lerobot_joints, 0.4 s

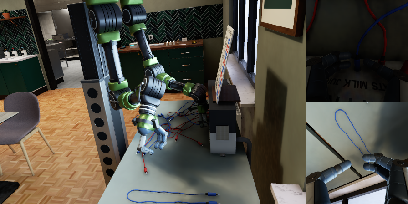R joints 45 -3 120 -34 -95 -114, 320 -538 211, 15 -6 -99, 47 88 2, 24, tips 0 -21 129, 12 20 130, -12 20 131. L joints -35 14 70 -32 -96 -58, 494 -1 31, 10 -11 -99, 10 99 -10, 25, tips 0 22 130, 12 -20 131, -12 -20 131. Torso joints 725. Base. Camera 511 -1214 679, -24 90 -36, 97 21 -11
{"right_j1.pos": 45.4, "right_j2.pos": -3.2, "right_j3.pos": 120.5, "right_j4.pos": -34.3, "right_j5.pos": -94.7, "right_j6.pos": -113.9, "right_grip.pos": 19, "right_thumb_x.pos": 0.0, "right_thumb_y.pos": -21.1, "right_thumb_z.pos": 129.3, "right_index_x.pos": 11.5, "right_index_y.pos": 20.2, "right_index_z.pos": 130.4, "right_middle_x.pos": -11.5, "right_middle_y.pos": 20.2, "right_middle_z.pos": 130.5, "left_j1.pos": -34.8, "left_j2.pos": 14.1, "left_j3.pos": 70.0, "left_j4.pos": -32.5, "left_j5.pos": -96.1, "left_j6.pos": -58.4, "left_grip.pos": 20, "left_thumb_x.pos": 0.0, "left_thumb_y.pos": 21.6, "left_thumb_z.pos": 129.8, "left_index_x.pos": 11.5, "left_index_y.pos": -20.4, "left_index_z.pos": 131.0, "left_middle_x.pos": -11.5, "left_middle_y.pos": -20.3, "left_middle_z.pos": 130.6, "t1.pos": 725.1, "forward.pos": 0.0, "left.pos": 0.0, "turn_left.pos": 0.0}

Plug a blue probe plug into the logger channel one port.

{"right_j1.pos": 45.4, "right_j2.pos": -3.2, "right_j3.pos": 120.5, "right_j4.pos": -34.2, "right_j5.pos": -94.7, "right_j6.pos": -114.0, "right_grip.pos": 20, "right_thumb_x.pos": 0.0, "right_thumb_y.pos": -21.4, "right_thumb_z.pos": 130.0, "right_index_x.pos": 11.5, "right_index_y.pos": 20.5, "right_index_z.pos": 130.5, "right_middle_x.pos": -11.5, "right_middle_y.pos": 20.5, "right_middle_z.pos": 130.6, "left_j1.pos": -35.8, "left_j2.pos": 11.1, "left_j3.pos": 78.8, "left_j4.pos": -32.8, "left_j5.pos": -101.5, "left_j6.pos": -60.8, "left_grip.pos": 19, "left_thumb_x.pos": 0.0, "left_thumb_y.pos": 21.2, "left_thumb_z.pos": 129.6, "left_index_x.pos": 11.5, "left_index_y.pos": -21.0, "left_index_z.pos": 131.3, "left_middle_x.pos": -11.5, "left_middle_y.pos": -19.6, "left_middle_z.pos": 130.6, "t1.pos": 725.1, "forward.pos": 0.0, "left.pos": 0.0, "turn_left.pos": 0.0}
